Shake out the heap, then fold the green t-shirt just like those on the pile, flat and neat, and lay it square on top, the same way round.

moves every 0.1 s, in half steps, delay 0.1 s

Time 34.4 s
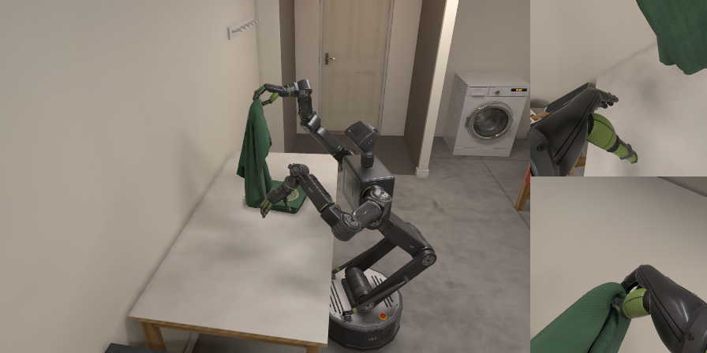C528 R488618646424563483437422497003t517542622i515563626m503559625r487553622l473555609e554666701 L502722583500600500599500510096t515512623i521394624m504394625r487393622l472396602e569710532

hold
hold
hold
hold
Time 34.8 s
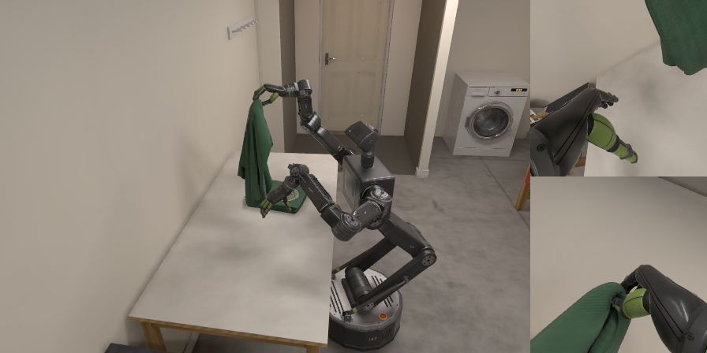C528 R488618646424563483437422497003t517542622i515563626m503559625r487553622l473555609e554666701 L502722583500600500599500511096t515512623i521394624m504394625r487393622l472396602e569710532

hold
hold
hold
hold
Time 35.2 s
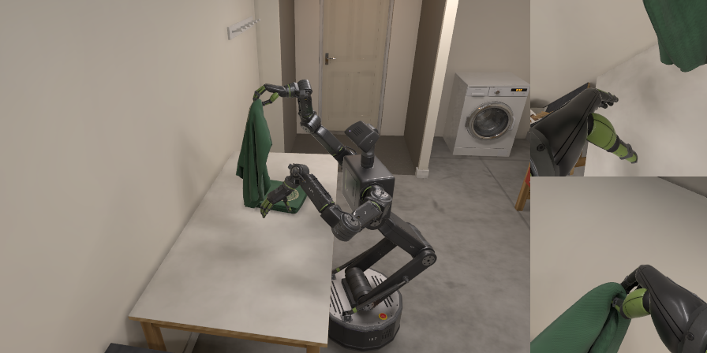C528 R488618645424563483437422497003t517542622i515563626m503559625r487553622l473555609e554666701 L502722583500600500599500510096t515512623i521394624m504394625r487393622l472396602e569710532

hold
hold
hold
hold
